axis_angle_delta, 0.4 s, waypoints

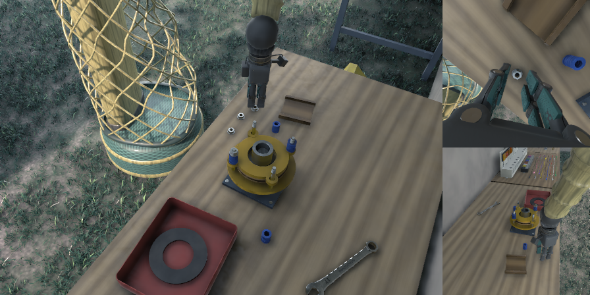R 580 -447 49, 0 0 -100, 17 -99 0, 32. Camera 626 -1288 815, -12 63 -77, 98 18 0

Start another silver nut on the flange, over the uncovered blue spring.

position: 0.0 -0.1 -2.6; rotation: 0.45 0.23 -0.86 0.1
